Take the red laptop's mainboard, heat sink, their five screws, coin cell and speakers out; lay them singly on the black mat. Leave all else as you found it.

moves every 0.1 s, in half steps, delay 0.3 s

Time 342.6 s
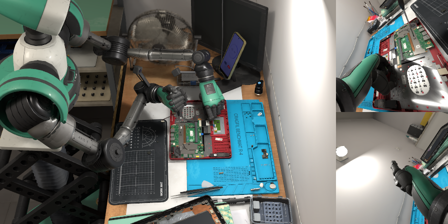C543 R504757550593464498492486401000t554600577i523546556m505544553r487542546l471540543e435775499 L517810571501600499473502596001t518465607i518441608m506457574r490460566l478461560e435768624

R498504504500494500500e511494489
R500506502500492500500e503500490
R500506502500494502500e491506493
R500504502500494502500e487510495
R500502502500494500500e486510497
R502504500500494500500e485510495
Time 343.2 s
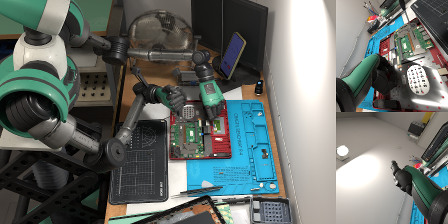C543 R503758550593464502496486401000t554600577i523546556m505544553r487542546l471540543e435775497 L517810571501600499473502596001t518465607i518441608m506457574r490460566l478461560e435768624

R502504500500496500500e486508497
Ri500501500m500501500r500501502l500501502
hold
Rr500501501
Rr500501500
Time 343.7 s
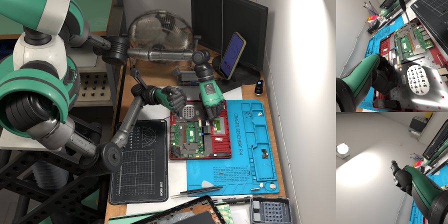C543 R503758551593465506501486401000t554600577i523546556m505544553r487542546l471540544e432777496 L517810571501600499473502596001t518465607i518441608m506457574r490460566l478461560e435768624

Ri501502498m500503499r500502497l500501497
R502500500
R502496500e494504501
R502494500500504498500i500502499
R504494498500510500500m500502499
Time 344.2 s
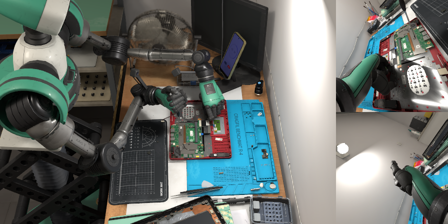C543 R503758551593465506501486401000t554600577i523546556m505545553r488542547l471541544e432777496 L517810571501600499473502596001t518465607i518441608m506457574r490460566l478461560e435768624

R506496497500516500500e514488521
R504498496500516500500
R502500498500510500500e517488510 Li500499503
R502502500500500500500e514490497
R502502502500494500500e515492488
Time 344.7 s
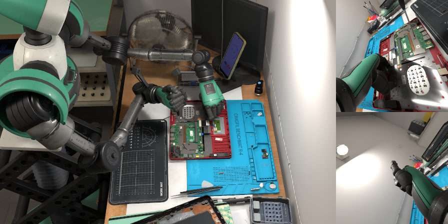C543 R504757550593464498493486401000t554600577i523546556m505545553r488542546l471540543e433776500 L517810571501600499473502596001t518465607i518441608m506457574r490460566l478461560e435768624

R502504502500492500500e511496487 Li499498502
R500504502500492500500e509498487
R500504504500492500500
R500504502500494502500
R500504502500494502500
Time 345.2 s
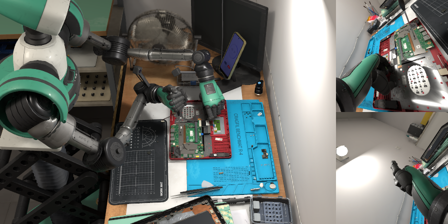C543 R504757550593464500494486401000t554600577i523546556m505545553r488542546l471540543e436774498 L517810571501600499473502596000t518465607i518442608m506457574r490460566l478461560e435768624

R502504502e487510495
R502504502500496500500e482512498
R502504502500496500500i500501500m500501500r500501502l500500502e486510497
R500504500i500501499
Rr500501501
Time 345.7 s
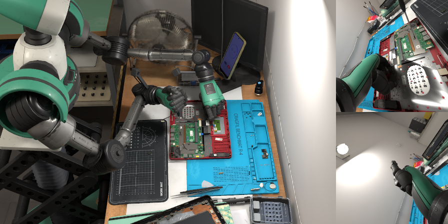C543 R504758551593465504499486401000t554600577i523546556m505545553r488542546l471540543e434776496 L517810571501600499473502596001t518465607i518442608m506457574r490460566l478461560e435768624

Ri500501499r500501500
Ri500502499m500502498r500502497l500501499 Li499497501
R502500500m500503498l499502497
R502494500e494502503
R504492498500504498500
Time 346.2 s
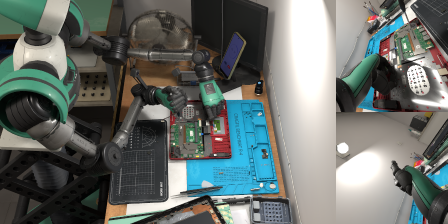C543 R503758551593465506501486401000t554600577i523546556m506544554r488542548l471540545e433776496 L517810571501600499473502596001t518465607i518442608m506457574r490460566l478461560e435768624

R503492494500512498500l500501499
R503496492500516500500m500502499e512490517
R503498494500516500500e516486517 Li499498502
R502500496500510500500
R500502500500502500500e512492499
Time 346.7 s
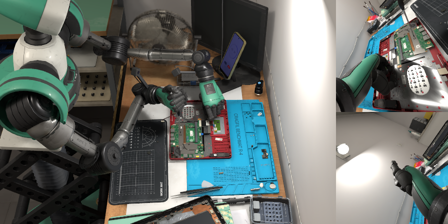C543 R504757550593464501496486401000t554600577i523546556m506545553r488542546l471540543e433776498 L517810571501600499473502596001t518465607i518441607m506457574r490460566l478461560e435768624

R500504502500494500500e513496491
R502504504500492500500 Li499498503
R502504504500492502500
R502502502500492502500 Li499498503
R500504500500494500500e487510493
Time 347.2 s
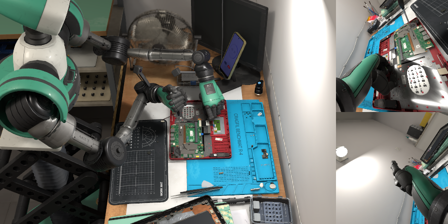C543 R504757550593464498493486401000t554600577i523546556m506545553r488542546l471540543e436774498 L517810571501600499473502596001t518465607i518441607m506457574r490460566l478461560e435768624

R500504502500494500500e482512498
R500504502500494500500e482512498
R502504502500494500500e486508497
Re490508497
Ri500501499m500501500r500501502l500501502
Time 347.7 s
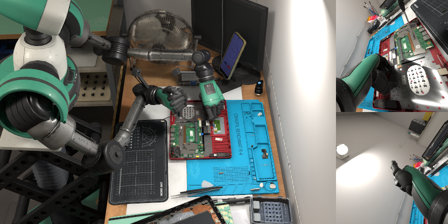C543 R504758550593465504499486401000t554600577i523546556m506545553r488542546l471540543e433776496 L517810571501600499473502596001t518465607i518441608m506457574r490460566l478461560e435768624

hold
Li499498502
Ri500502499m500503499r499502498l500501498
hold
hold
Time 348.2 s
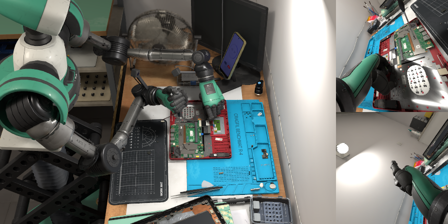C543 R504758551593465506501486401000t554600577i523546556m506544553r488542548l471541545e432777496 L517810571501600499473502596001t518465607i518441608m506457574r490460566l478461560e435769624

hold
R504504502500496500500
R502504502500490500500
R500504504500480498500
R497504506500470498500
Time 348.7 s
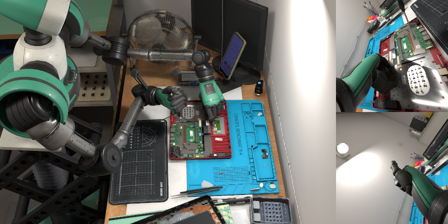C543 R504758551593465506501486401000t554600577i523547556m506545553r487542547l471540544e432777496 L517810571501600499473502596001t518465607i518441608m506457574r490460566l478461560e435769624

R495504511500462498500l499501499
R493504511502458500500
R493504509502458500500
R493504509500458498500 Li500498501
R493504509500458498500
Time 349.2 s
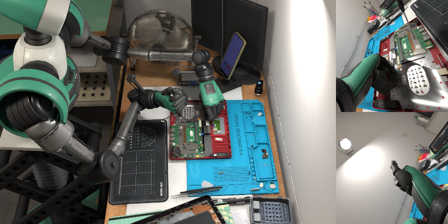C543 R503758553589465527524486404000t554600577i523547556m506545553r487542547l471540544e431778485 L517810571501600499473502596001t518465607i518441608m506457574r490460566l478461560e435769624

R493504507500458498500
R491504507500458498500 Li499498502
R491502507502458498500
R490504505502456500500
R490504505500456500500
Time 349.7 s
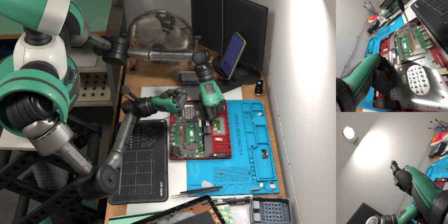C543 R501758556574464557556486418000t554600577i523547556m506545553r487542547l471540544e432776470 L517810571501600499473502596001t518465607i518441608m506457574r490460566l478461560e435769624

R490504503500458500500
R488504503500458498500
R488504501500458500500
R488504501500458500500
R490506501502458500500
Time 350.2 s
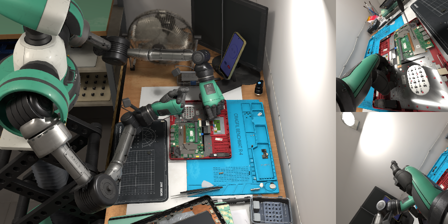C543 R497758559549464579581486443000t554600577i523547556m506545553r487542547l471540544e433769456 L517810571501600499473502596001t518465607i518441608m506457574r490460566l478461560e435769624

R490506499500456500500
R490506499500456500500
R490504497500458500500
R492504497500458500500
R491506495500458500500
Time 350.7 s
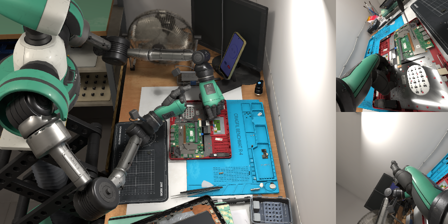C543 R492758559517464592596486476000t554600577i523547556m506545553r487542547l471540544e436760446 L517810571501600499473502596001t518465607i518441608m506457574r490460566l478461560e435769624

R491506495500458500500
R491504493500458500500 Li499499503
R493504493500458502500
R493504493500458502500
R493504493500458500500 L498514502
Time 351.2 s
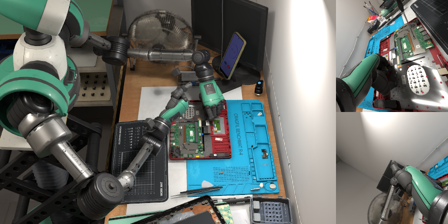C543 R488758559484464592598485511000t554600577i523547556m506545553r487542547l471540544e442750443 L517810571501600499473502596001t518465607i518441608m506457574r490460566l478461560e435769624

R493504493500458500500 Li499498502
R495504492500458500500 L498512502
R495504490500456500500
R495504490500456500500
R495504490500458500500
